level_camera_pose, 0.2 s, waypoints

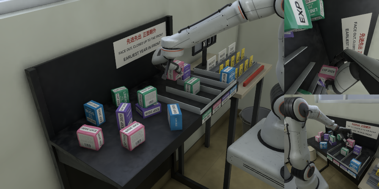R 108 543 1219, 49 69 52, -73 1 68, 41, tips 21 34 177, 33 96 178, 9 95 178, -14 57 92, -30 56 83. Base. Camera 651, -4 48 88, 100 8 0
R527636555549569552427501568041t500500500i500500500m500500500r500500500l500500500 B500500500

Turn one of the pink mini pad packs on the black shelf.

R527645555550569552427501568038t500502500i500498500m500499499r500500499l500500499
